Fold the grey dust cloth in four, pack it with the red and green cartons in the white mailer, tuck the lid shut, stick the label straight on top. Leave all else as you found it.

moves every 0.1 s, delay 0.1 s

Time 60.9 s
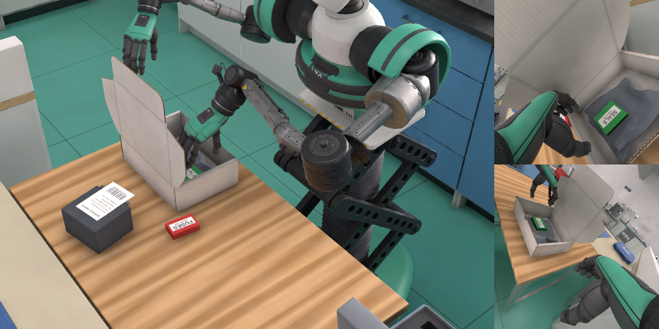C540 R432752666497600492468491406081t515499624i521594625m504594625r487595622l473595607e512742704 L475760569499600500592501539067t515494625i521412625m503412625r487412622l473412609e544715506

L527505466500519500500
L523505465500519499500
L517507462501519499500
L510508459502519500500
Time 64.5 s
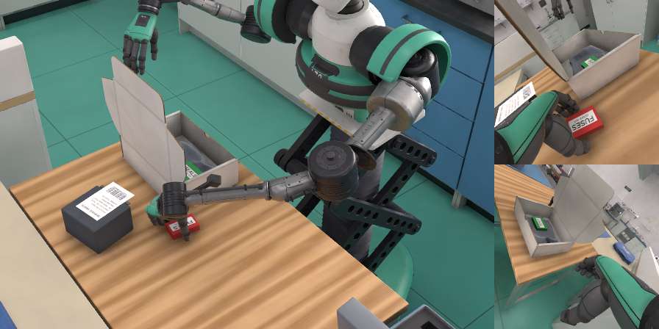C540 R432752666497600492468491406081t515499624i521594625m504594625r487595622l473595607e512742704 L461786535514599510553501415060t515491625i521416625m504414625r487416622l473417611e545721508

Lt500497500i500505500m500505500r500505500l499497498
Lt500496500i500505500m500505500r500505500l499496498
Lt500496500i500505500m500505500r500505500l499492498
Lt500496500i500505500r500505500
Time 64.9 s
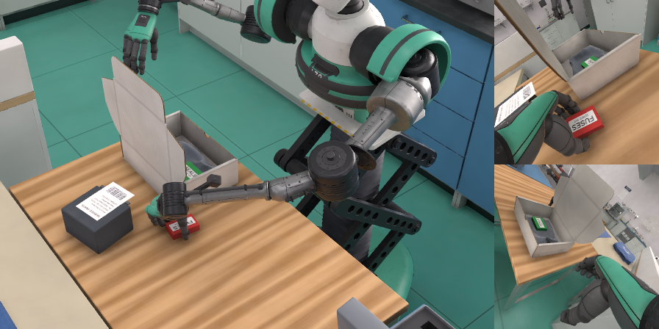C540 R432752666497600492468491406081t515499624i521594625m504594625r487595622l473595607e512742704 L461786535514599510553501415053t515487625i521422625m504416625r487422622l473417611e545721508

Lt500496500i500505500m500505500r500505500
Lt500496500i500505500m500505500r500505500
Lt500500499i500505500r500505500
Li500500499m500505500r501500500
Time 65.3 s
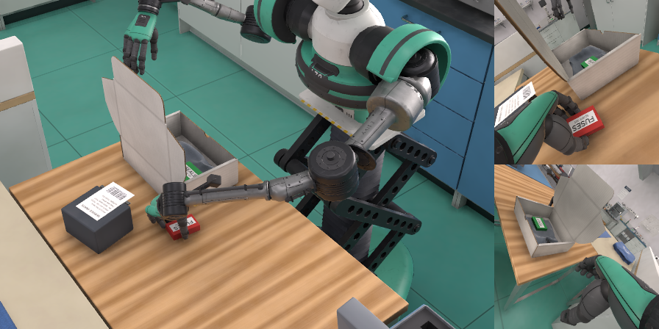C540 R432752666497600492468491406081t515499624i521594625m504594625r487595622l473595607e512742704 L461786535514599510553501415046t515485625i521427626m504420625r487427622l472410609e545721508

Li500499500m500505500r500499500
Lt500499500
Lm500505500
hold
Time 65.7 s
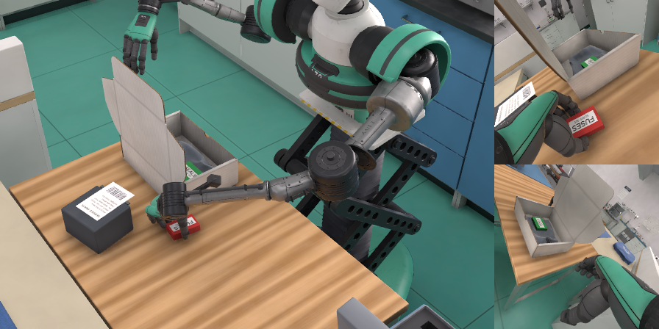C540 R432752666497600492468491406081t515499624i521594625m504594625r487595622l473595607e512742704 L461786534514599510553501415046t515486624i521427626m505423625r487427622l472410609e545721508

Lm499504500
Lm499504500
Lm500504500
Lm500504500
Lm500504500
Lt500494500i500504499m500500501r500501500
Lt501484498i499509498m500502499r500502499
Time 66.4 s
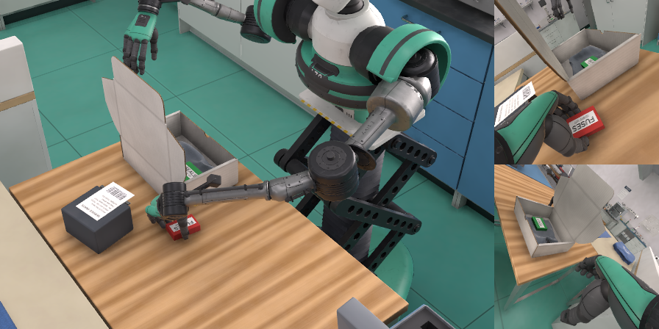C540 R432752666497600492468491406081t515499624i521594625m504594625r487595622l473595607e512742704 L461786534514599510553501415044t515486624i521427626m504427625r487427622l472410609e545721508

Lt502475495i499513497m500505499r500503499l500501500
Lt502474494i499514497m500507498r500504499
Li500515496m500508498r500503500
Ll500502500
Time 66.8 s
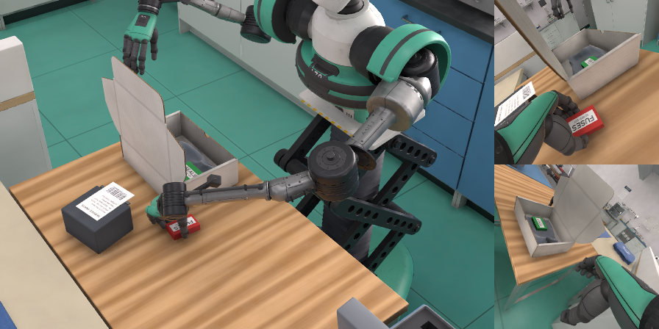C540 R432752666497600492468491406081t515499624i521594625m504594625r487595622l473595607e512742704 L461786534514599510553501415039t515482624i521428625m504427624r487428621l472411609e545721508

hold
Lr501504499
L503495495i499515497l500502500
L505482489499499500500
L511474482497498503500t500478495i500513497m500506499r500502500
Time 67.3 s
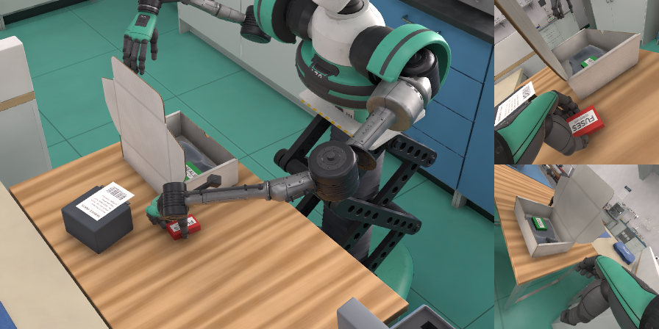C540 R432752666497600492468491406081t515499624i521594625m504594625r487595622l473595607e512742704 L462785534515598509553500415039t516483624i521428625m504428624r488428621l472414609e546720507

L521478478496496505500t499483497i500511498m500505500l500501500
L532484480496496506500m500505499
L539485487497497505500t500480496i499512497m500506498r500503499l500501500e548488472
L542483498498498503500t501477495i499514497m500507498l500501500
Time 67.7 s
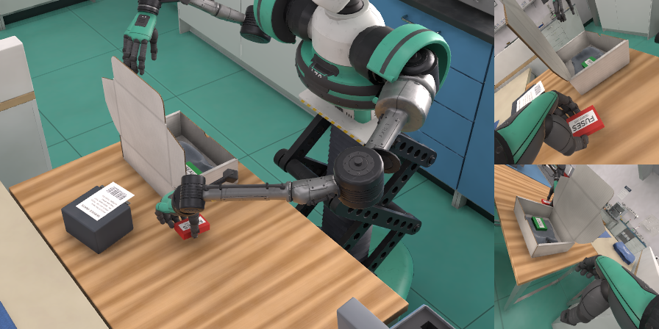C540 R432752666497600492468491406081t515499624i521594625m504594625r487595622l473595607e512742704 L470776525508600505557499418040t515483624i521428626m504428625r487428622l472415609e559716496

L541480511499499502500t501474494i500515496r501504499l500502500
L537477524500499501500r501503500
L530475533500499500500
L517476540l500501500e506488497
